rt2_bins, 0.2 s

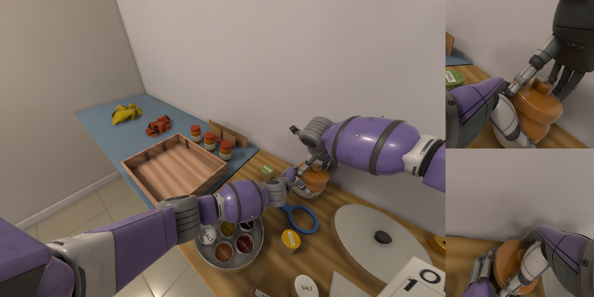R 637 -167 900, -4 2 -100, 60 -80 -5, 96, tips 21 -11 124, 19 105 124, 2 103 126, -14 98 122. L 631 -161 839, 30 -82 -48, -94 -33 -1, 96, tips 14 12 122, 22 -110 121, 4 -108 125, -13 -106 122. Base. Head 20 40. Camera 164 29 1330, 72 26 -64, 34 -94 0

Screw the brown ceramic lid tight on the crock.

0 129 128 127 128 127 122 26 124 96 129 129 144 126 128 137 128 128 131 127 128 128 128 128 129 133 7 127 147 128 130 107 126 128 114 128 128 122 127 128 128 128 128 128
